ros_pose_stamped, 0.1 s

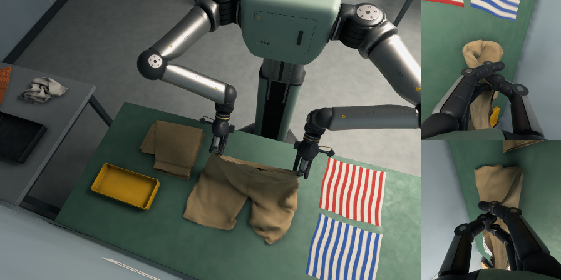R 457 -155 216, 63 0 -77, -77 -2 -63, 0, tips 0 1 142, 23 -12 140, 0 15 151, -23 -12 139. L 449 199 215, 62 1 -78, 78 0 62, 0, tips 0 -2 139, 23 14 139, 0 -15 150, -23 -3 142. Base. Camera 911 98 1280, -41 -25 -88, -35 93 -10
right_pose: {position: {x: 0.4568, y: -0.1554, z: 0.2160}, orientation: {x: -0.671, y: 0.661, z: -0.240, w: 0.235}}
right_gripper: {position: 0.0000}
right_thumb: {thumb_x: 0.0000, thumb_y: 0.0009, thumb_z: 0.1418}
right_index: {index_x: 0.0230, index_y: -0.0118, index_z: 0.1398}
right_middle: {middle_x: 0.0000, middle_y: 0.0148, middle_z: 0.1511}
right_ring: {ring_x: -0.0230, ring_y: -0.0118, ring_z: 0.1394}
left_pose: {position: {x: 0.4493, y: 0.1992, z: 0.2146}, orientation: {x: 0.665, y: 0.670, z: 0.235, w: 0.231}}
left_gripper: {position: 0.0000}
left_thumb: {thumb_x: 0.0000, thumb_y: -0.0019, thumb_z: 0.1394}
left_index: {index_x: 0.0230, index_y: 0.0136, index_z: 0.1391}
left_middle: {middle_x: 0.0000, middle_y: -0.0145, middle_z: 0.1503}
left_ring: {ring_x: -0.0230, ring_y: -0.0025, ring_z: 0.1425}
base: {forward: 0.0000, left: 0.0000, turn_left: 0.000}

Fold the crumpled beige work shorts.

right_pose: {position: {x: 0.4297, y: -0.1551, z: 0.1869}, orientation: {x: -0.676, y: 0.665, z: -0.228, w: 0.222}}
right_thumb: {thumb_x: 0.0000, thumb_y: 0.0199, thumb_z: 0.1282}
right_index: {index_x: 0.0230, index_y: -0.0126, index_z: 0.1389}
right_middle: {middle_x: 0.0000, middle_y: -0.0145, middle_z: 0.1381}
left_pose: {position: {x: 0.4214, y: 0.1992, z: 0.1856}, orientation: {x: 0.668, y: 0.674, z: 0.224, w: 0.223}}
left_thumb: {thumb_x: 0.0000, thumb_y: -0.0162, thumb_z: 0.1299}
left_index: {index_x: 0.0230, index_y: 0.0135, index_z: 0.1391}
left_middle: {middle_x: 0.0000, middle_y: 0.0119, middle_z: 0.1382}
left_ring: {ring_x: -0.0230, ring_y: 0.0003, ring_z: 0.1412}
base: {forward: 0.0001, left: 0.0000, turn_left: 0.000}
